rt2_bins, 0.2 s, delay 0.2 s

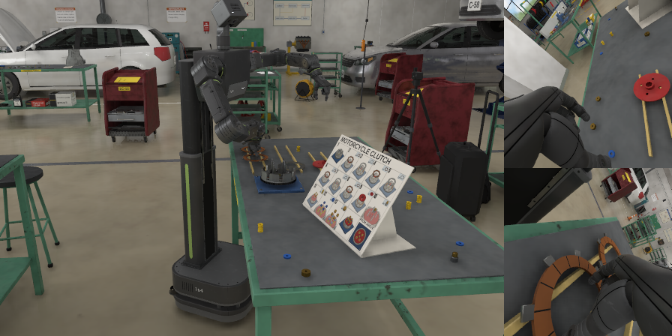R 197 49 864, 19 20 -96, -72 70 0, 48, tips 13 -2 106, 13 80 106, 5 37 62, -8 33 55, -18 33 50. L 452 302 1138, 0 0 -100, -91 42 0, 34, tips 13 -8 105, 13 -71 105, 5 -37 62, -8 -34 56, -18 -33 50. Base. Camera 1082 -1905 1504, -40 86 -31, 91 42 0

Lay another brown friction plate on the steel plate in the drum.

0 128 128 128 128 128 128 32 128 126 127 128 131 127 128 128 128 128 128 128 128 128 128 128 128 128 128 128 128 149 128 128 128 128 128 128 128 128 128 128 128 128 128 128 128 128 128 128
